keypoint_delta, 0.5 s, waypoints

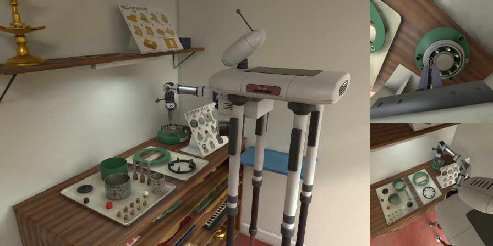R -113 580 1867, 0 100 0, -26 0 97, 6. Base. Camera 1613, -1 31 95, 100 2 0

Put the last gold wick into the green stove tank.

R501535498498501506501501494 B500500500
